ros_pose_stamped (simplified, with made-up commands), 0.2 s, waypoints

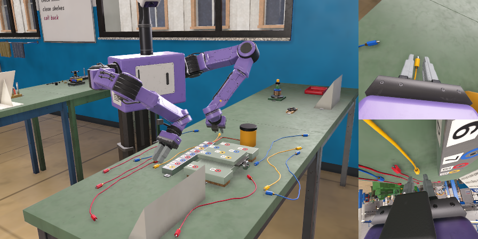R 332 -116 38, 17 -71 -68, 97 23 0, 26. L 181 331 38, -48 56 -68, 76 65 0, 26. Base. Camera 1517 -715 605, -82 49 -29, 52 85 -3
right_pose: {position: {x: 0.3316, y: -0.1155, z: 0.0382}, orientation: {x: 0.569, y: 0.720, z: -0.247, w: 0.311}}
right_gripper: {position: 0.0261}
left_pose: {position: {x: 0.1809, y: 0.3313, z: 0.0376}, orientation: {x: -0.385, y: -0.831, z: -0.170, w: 0.365}}
left_gripper: {position: 0.0256}
base: {forward: 0.0000, left: 0.0000, turn_left: 0.000}

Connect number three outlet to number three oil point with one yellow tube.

right_pose: {position: {x: 0.3315, y: -0.1151, z: 0.0240}, orientation: {x: 0.569, y: 0.721, z: -0.246, w: 0.311}}
left_pose: {position: {x: 0.1813, y: 0.3313, z: 0.0240}, orientation: {x: -0.385, y: -0.831, z: -0.170, w: 0.364}}
base: {forward: 0.0000, left: 0.0000, turn_left: -0.001}
